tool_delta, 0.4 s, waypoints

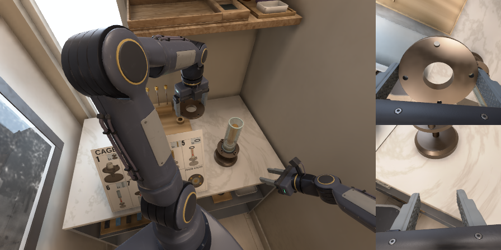R 332 704 313, -48 71 52, 73 0 68, 50. L 12 483 491, -1 100 0, 86 0 51, 105. Base. Head 54 50. Camera 1541, 0 77 64, 100 0 0

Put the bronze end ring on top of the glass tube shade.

R500500500 L408603501499500502497 B500500500 E499500
